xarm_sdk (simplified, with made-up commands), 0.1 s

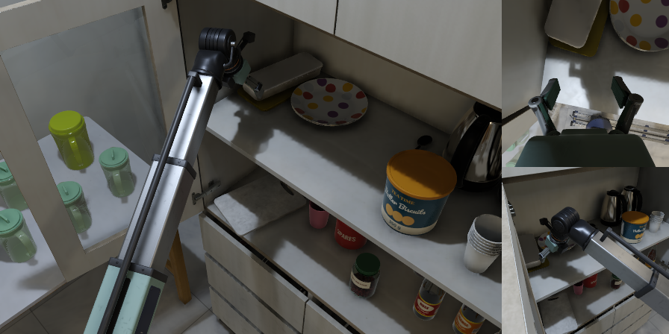R 850 371 1339, 47 11 -87, 23 -97 0, 87. Base. Camera 66 -445 2154, 50 51 -70, 70 -71 -2
arm.set_servo_cartesian([849.7, 370.6, 1338.5, -179.9, -29.0, 13.2])
arm.set_gripper_position(767)
base.move(0.0, 0.0, 0.0)

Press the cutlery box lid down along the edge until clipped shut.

arm.set_servo_cartesian([786.2, 343.0, 1340.4, -180.0, -29.3, 18.6])
arm.set_gripper_position(818)
base.move(0.0, -0.2, 0.0)
